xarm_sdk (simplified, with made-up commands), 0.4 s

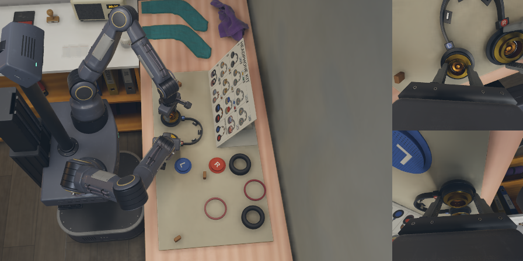R 401 -8 44, 7 50 -87, -99 14 0, 76. L 417 119 55, 0 0 -100, -56 -83 0, 47. Base. Camera 441 -787 1706, 4 44 -90, 100 -8 1
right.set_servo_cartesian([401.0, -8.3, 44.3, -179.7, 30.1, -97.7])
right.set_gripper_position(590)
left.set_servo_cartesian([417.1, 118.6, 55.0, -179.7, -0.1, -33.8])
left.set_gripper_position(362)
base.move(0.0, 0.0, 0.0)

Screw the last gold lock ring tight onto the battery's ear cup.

right.set_servo_cartesian([401.2, -8.4, 43.9, -179.7, 30.1, -98.0])
right.set_gripper_position(526)
left.set_servo_cartesian([416.4, 118.1, 55.8, -179.8, 0.0, -33.3])
left.set_gripper_position(447)
base.move(0.1, 0.0, 0.0)
